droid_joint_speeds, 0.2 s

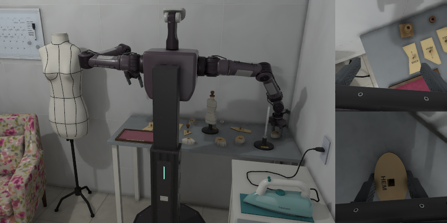R joints 75 77 -126 58 -37 15 -46, 356 -681 28, 9 -10 -99, -77 -64 -1, 51. L joints 75 96 -64 132 -75 3 -77, 400 330 314, 35 -15 -92, -43 -90 -1, 110. Torso joints 846. Base. Camera -1494 -280 816, 92 18 -34, 19 -98 0

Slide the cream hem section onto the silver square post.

[-0.32, 0.05, 0.44, -0.06, -0.06, 0.03, -0.80, 0.56, 0.00, 0.00, 0.00, 0.00, 0.00, 0.00, 0.00, 0.00, -0.001, 0.000, 0.000, 0.00]
